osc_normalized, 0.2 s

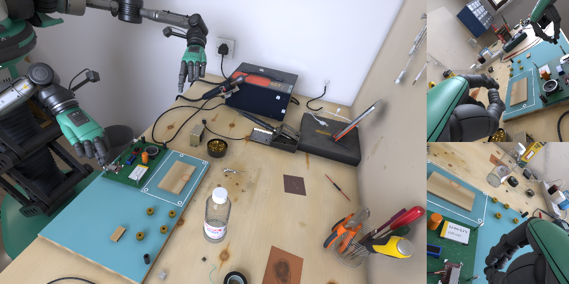R 500 -77 95, 7 -2 -100, 97 -21 8, 2, tips 15 37 124, 24 53 125, 6 57 125, -10 43 56, -22 41 51. L 576 248 169, 14 -33 -93, -34 87 -36, 0, tips 32 -78 95, 29 -110 121, 6 -41 64, -10 -37 59, -22 -37 54. Base. Camera 926 -399 558, -27 72 -64, 91 41 7

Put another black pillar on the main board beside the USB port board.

[-0.027, 0.022, -0.018, 0.000, 0.000, 0.000, 1.00, 0.000, 0.000, 0.000, 0.000, 0.000, 0.000, 0.000, 0.000, 0.000, 0.000, 0.000, 0.000, 0.000, 0.000, 0.000, 0.000, 0.000, 0.000, 0.000, 0.000, 0.000, 1.00, 0.000, 0.000, 0.000, 0.000, 0.000, 0.000, 0.000, 0.000, 0.000, 0.000, 0.000, 0.000, 0.000, 0.000, 0.000, 0.000, 0.000, 0.000]
